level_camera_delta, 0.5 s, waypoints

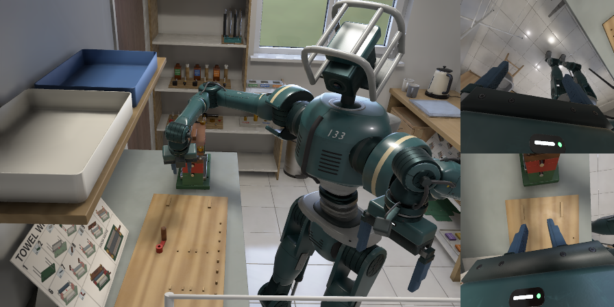R -141 696 1185, 1 90 44, 99 -7 12, 40. L 322 517 555, 0 100 0, -53 0 85, 110. Base. Camera 887, 2 47 88, 100 -4 0

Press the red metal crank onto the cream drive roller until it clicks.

R466576318522488504500 L500500500500500500500
